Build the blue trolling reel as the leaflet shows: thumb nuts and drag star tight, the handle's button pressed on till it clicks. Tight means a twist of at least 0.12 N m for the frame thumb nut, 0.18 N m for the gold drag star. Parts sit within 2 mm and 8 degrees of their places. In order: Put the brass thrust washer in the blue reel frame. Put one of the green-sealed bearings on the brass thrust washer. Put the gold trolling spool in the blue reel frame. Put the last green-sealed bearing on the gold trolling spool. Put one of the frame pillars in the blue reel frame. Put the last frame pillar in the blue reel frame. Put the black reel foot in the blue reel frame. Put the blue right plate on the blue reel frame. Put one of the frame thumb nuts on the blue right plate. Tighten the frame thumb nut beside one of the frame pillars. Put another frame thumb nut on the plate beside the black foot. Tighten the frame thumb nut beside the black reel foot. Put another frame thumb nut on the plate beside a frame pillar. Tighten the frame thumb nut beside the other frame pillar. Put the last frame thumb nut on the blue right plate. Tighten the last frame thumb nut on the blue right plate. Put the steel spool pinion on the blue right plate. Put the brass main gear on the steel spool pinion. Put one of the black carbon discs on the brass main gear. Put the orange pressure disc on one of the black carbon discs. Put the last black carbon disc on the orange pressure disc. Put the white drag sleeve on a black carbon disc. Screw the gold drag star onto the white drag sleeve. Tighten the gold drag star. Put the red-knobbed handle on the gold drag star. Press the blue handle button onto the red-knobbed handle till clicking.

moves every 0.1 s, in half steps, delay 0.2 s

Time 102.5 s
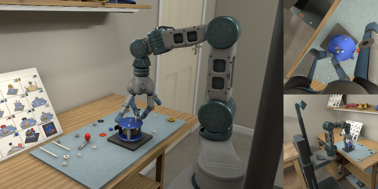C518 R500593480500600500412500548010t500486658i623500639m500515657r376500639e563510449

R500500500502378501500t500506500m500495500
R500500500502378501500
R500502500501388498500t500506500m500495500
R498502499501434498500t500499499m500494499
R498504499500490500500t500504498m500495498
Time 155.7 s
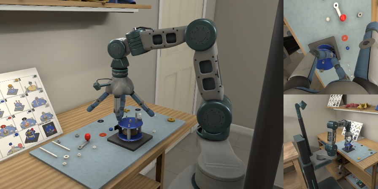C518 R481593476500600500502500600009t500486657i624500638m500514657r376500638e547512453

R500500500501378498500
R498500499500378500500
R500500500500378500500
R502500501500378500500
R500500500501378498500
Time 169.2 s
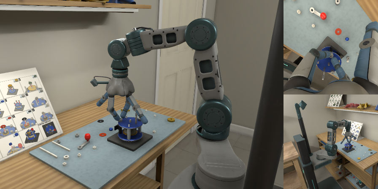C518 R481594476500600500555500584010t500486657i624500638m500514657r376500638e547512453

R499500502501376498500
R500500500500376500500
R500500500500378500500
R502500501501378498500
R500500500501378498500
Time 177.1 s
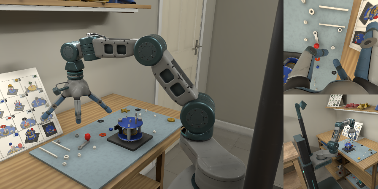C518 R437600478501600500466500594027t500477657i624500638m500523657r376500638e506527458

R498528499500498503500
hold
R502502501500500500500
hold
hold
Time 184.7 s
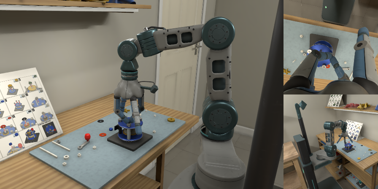C518 R490593465500600500406500466000t500491656i609500650m500508656r401500656e558510449

R497502500500620500500
R499502502500624500500
R499502502499624502500
R499502502499624502500
R499502502500624500500e500506503
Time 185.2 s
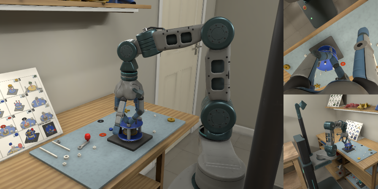C518 R490593465500600500411500546000t500491656i609500650m500508656r401500656e558510449

R500502503500622500500
R502502501500622500500
R502502501500614500500r501500500
R500502500500568500500t500507496i504500497m500488493r494500497
R501500498500510500500t500500499i510500493m500498498r485500491
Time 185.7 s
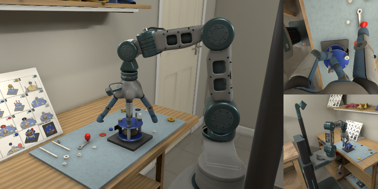C518 R490593465500600500503500600000t500491656i609500650m500508656r401500656e558511449

R501500498500446500500t500495501i509500493m500505501r481500488
R501500498500400500500t500494502i506500495m500506502r483500489
R500500500500380500500t500495502i505500495m500507503r487500490
R500500500500378500500t500498501i506500494m500503502r491500492
R500500500500378500500
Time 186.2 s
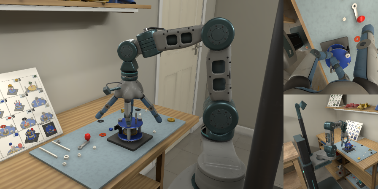C518 R490593465500600500496500600004t500488657i618500644m500511656r385500646e558511449

R500500500500378500500
R500500500500378500500
R500500500500378500500t500505500m500494500
R500500500500376500500
R498502499500386500500t500505500m500498499
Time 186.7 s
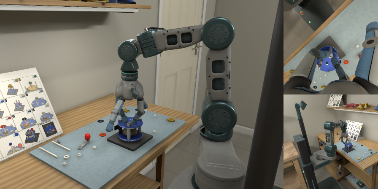C518 R490593465500600500409500540010t500486658i623500638m500514658r376500638e558511449

R500502500500434500500t500506500
R500504500501490498500t500506497i500500501m500490495r501500501
R498504499501554498500t500510493i497500503m500482490r504500504
R496504499500600500500t500513491i494500505m500477487r507500506
R500504500500622500500i493500506r507500506
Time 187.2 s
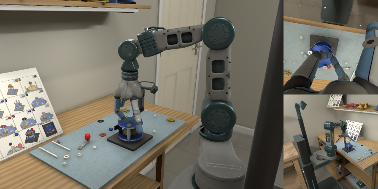C518 R490593465500600500405500470000t500492658i624500638m500510657r376500638e558510449

R500502500500624500500i493500505r507500506
R500502500500626500500i493500505r507500505
R500504500500626500500i493500505r507500505
R500504500500626500500i493500505r506500504e500504503
R500504500500624500500i493500505r507500505
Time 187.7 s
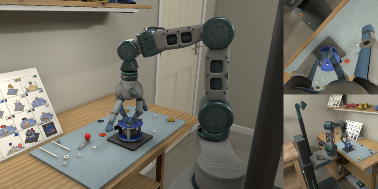C518 R490593465500600500423500564000t500491657i615500645m500508657r385500646e558510449

R500504500500624500500i493500504r507500504
R500504500500616500500t500513492i494500503
R500502500499570502500t500509494i501500499m500486491r498500499
R500502500499512502500t500501498i512500492m500497497r488500492
R498502499500448500500t500495500i515500490m500505500r486500490
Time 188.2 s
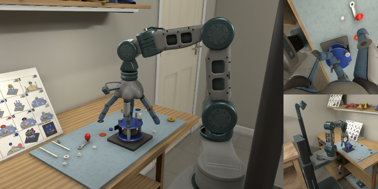C518 R490593465500600500522500597000t500491657i605500651m500508657r395500653e558511449

R498500499500402500500t500495501i512500491m500507501
R500500500500382500500t500494502i508500494m500508502r493500495
R502500501500378500500t500498501i506500496m500504501r494500495
R500500500500378500500r494500495
R498500499501376498500i503500498
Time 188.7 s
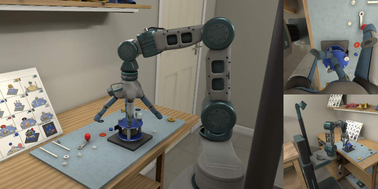C518 R490593465500600500474500597008t500486657i619500642m500513657r382500643e558511449

R500500500501376498500
R500500500500378500500t500505500m500495500
R500500500500378500500
R500502500500386500500t500505500m500495500
R498502499500434500500t500506500m500495500
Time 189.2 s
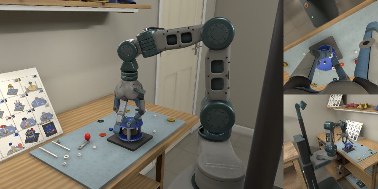C518 R490593465500600500402500519008t500487658i624500638m500514657r376500638e558510449

R500504500500492500500t500503500
R498504499500554500500t500507496i499500501m500491495r501500501
R498506499500600500500t500513493i496500504m500482490r504500504
R497506500500620500500t500516491i493500506m500477486r507500506
R499504502500624500500i493500506m500478486r507500506
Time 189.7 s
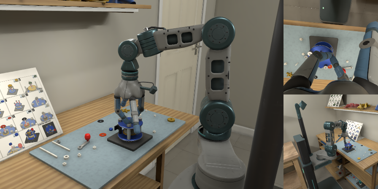C518 R490593465500600500402500482000t500492658i624500638m500509658r376500638e558510449

R499504502500626500500i493500506r507500506
R499506502500626500500i493500505r507500505e499504504
R499506502500626500500i493500505r507500505
R500506500500626500500i494500504r506500504
R499506502500626500500i493500505r507500505
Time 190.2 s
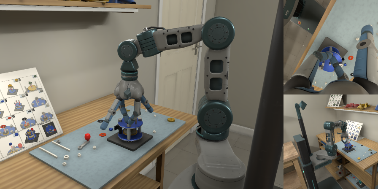C518 R490593465500600500439500579000t500492658i615500646m500508658r385500646e558510449

R500506500500616500500t500515491i494500504m500478486r506500504
R502504501499570502500t500510493i500500499m500484490r500500499
R502504501500520500500t500501497i511500492m500496496r489500492
Rt500494499i513500491m500505499r487500491
Rt500494500i514500490m500507500r486500490
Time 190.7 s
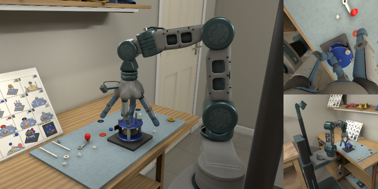C518 R490593465500600500531500595000t500492658i606500652m500508658r394500652e558510449

Rt500493501i509500492m500507501r491500492
Rm500506501
Rt500499501m500501501
R498500499500474500500t500501500
R500498500500426500500i501500499r499500499
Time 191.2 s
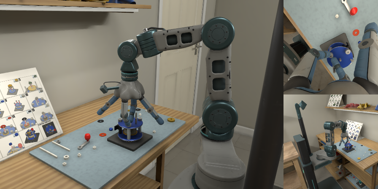C518 R490593465500600500531500595011t500485657i622500640m500515657r377500640e558510449

R500498500500390500500m500499500
R500498500500378500500
R500500500500378500500
R500500500500378500500
R500500500500376500500
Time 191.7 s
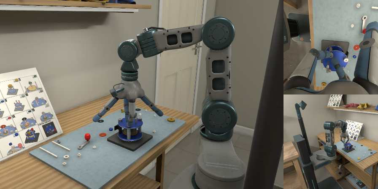C518 R490593465500600500464500593010t500486657i624500638m500514658r376500638e558510449

R500500500500376500500
R500502500501378498500t500505500m500494500
R500502500501378498500
R498502499500408500500t500505500m500494500
R500502500500460500500t500505500m500494499
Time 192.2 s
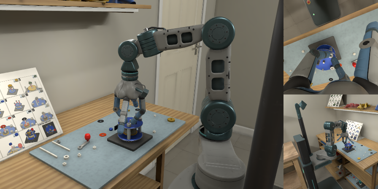C518 R490593465500600500400500496005t500488657i624500638m500512658r376500638e558510449

R500502500500524500500t500504498m500493497
R500504500500580500500t500509495i497500502m500485492r503500502
R500504500500614500500t500514492i494500505m500478487r506500506
R500504500500624500500t500515492i493500506m500478486
R500504500498626499500i493500505r507500505e498506503
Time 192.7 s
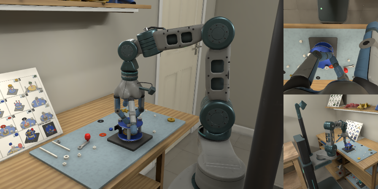C518 R490593465499600500400499492000t500491657i623500639m500508658r376500639e558510449

R500504500498626499500t500515491i493500505r507500505
R500504500500626500500i493500505r507500505
R500504500500626500500i493500505r507500505
R500504500500626500500i493500505r507500505
R500504500500624500500i493500504r507500505
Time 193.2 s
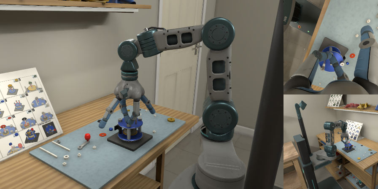C518 R490593465500600500449500586000t500492658i613500646m500508658r386500646e558511449

R500504500500594500500t500513492i497500502m500480487r503500502
Rt500506496i506500496m500490493r494500496
R500502500499480502500t500497499i514500490m500502498r485500489
R498502499500422500500t500495500i514500490m500506500r484500488
R498500499500388500500t500494501i512500491m500507501r490500492
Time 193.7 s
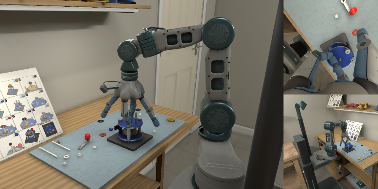C518 R490593465500600500532500595000t500491657i607500651m500508658r393500651e558510449

R500500500500378500500t500496501i508500494r494500494
R500500500500378500500
R500500500500378500500m500501500
R500500500501378498500
R500500500501378498500
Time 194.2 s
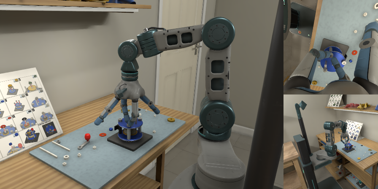C518 R490593465499600500444500583010t500486658i623500639m500514658r377500639e558510449

R500500500500378500500t500505500m500494500
R500502500500378500500
R500502500500406500500t500505500
R500502500500460500500t500506499m500494499
R500502500500524500500t500506497i499500501m500491495r500500501
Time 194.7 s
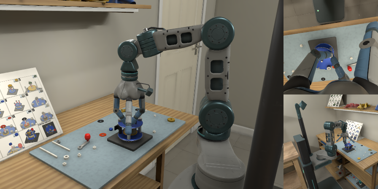C518 R490593465500600500401500486004t500489658i624500638m500512658r376500638e558510449

R500504500500580500500t500511494i496500503m500483490r503500503
R498504499501612498500t500514491i493500506m500478485r506500505
R498504499500624500500r507500506
R500504500500626500500i493500505r507500505
R500504500500626500500i493500505m500478487r507500505e499504504
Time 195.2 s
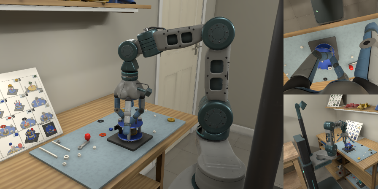C518 R490593465500600500401500513000t500492657i621500641m500508657r378500640e558510449

R500504500498626499500i493500505r507500505
R500504500499626502500i493500505r507500505
R498504499500624500500i493500505r507500505
R498504499500624500500i493500504m500479486r507500504
R498504499499596502500t500513493i497500502m500481488r503500502
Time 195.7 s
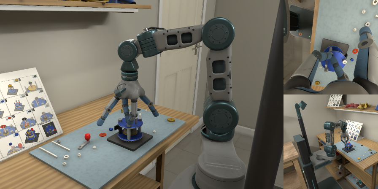C518 R490593465500600500470500595000t500491657i611500648m500508657r389500648e558511449

R498502499499542502500t500506496i506500496m500491493r494500496
R498502499500478500500t500497499i514500490m500502498r487500491
R498502499500422500500t500494500i517500487m500506500r486500490
R500500500500390500500m500507501r489500492
R500500500500380500500i508500494r493500494
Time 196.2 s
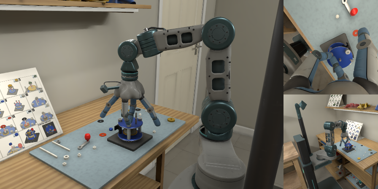C518 R490593465500600500524500597000t500491657i611500648m500508657r389500648e558510449

R500500500500378500500m500503501r495500496
R500500500500376500500
R500500500500376500500m500499500r499500499
R500500500501378498500
R500500500501378498500t500505500m500494500
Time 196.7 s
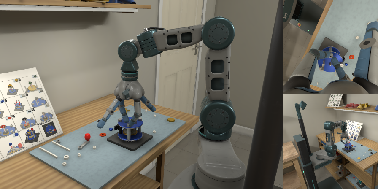C518 R490593465499600500427500568010t500486657i624500638m500515658r376500638e558510449

R500502500500378500500
R500502500500408500500t500505500m500494500
Rt500505500m500494500
R500502500500524500500t500503498m500494497
R500504500500580500500t500509495i497500502m500486492r504500503
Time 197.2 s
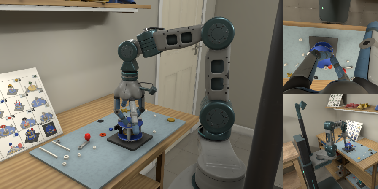C518 R490593465500600500404500471002t500490658i624500638m500511658r376500638e558510449

R500504500500614500500t500513492i494500505m500478486r507500506
R500504500500624500500t500515492i493500506m500478486
R500504500500626500500i493500505r507500505e499504504
R500504500498626499500i493500505r507500505
R500504500500626500500i493500505r507500505
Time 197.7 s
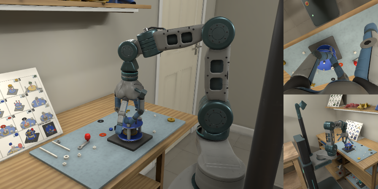C518 R490593465499600500406499535000t500491657i620500642m500508657r381500643e558510449

R500504500500626500500i493500505r507500505
R500504500500626500500i493500505r507500505
R500504500499624502500i493500504r507500504
R500504500500594500500t500513492i497500502m500480487r503500502
R500504500500542500500t500506496i506500496m500490493r494500496
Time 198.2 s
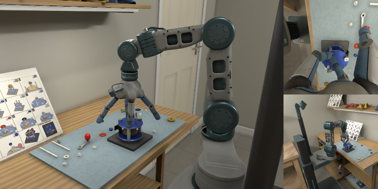C518 R490593465500600500492500600000t500492657i609500649m500508658r391500650e558510449

R500502500500506500500t500497499i515500489m500502498r484500489
Rt500494500i516500488m500506500r484500488
R500502500t500493501m500507501r487500490
Rt500496501m500505501
Ri503500497
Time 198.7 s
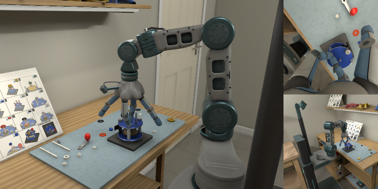C518 R490593465500600500530500595001t500490656i617500643m500509656r382500644e558510449

R500500500500492500500
R500498500500450500500i501500499
R500498500500406500500
R500498500500382500500
R500500500500378500500
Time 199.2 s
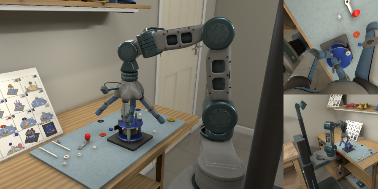C518 R490593465500600500516500599010t500486657i624500638m500514657r376500638e558510449

R500500500500378500500
R500500500500378500500
R498500499501378498500
R498500499501378498500t500505500m500496500
R500500500500378500500
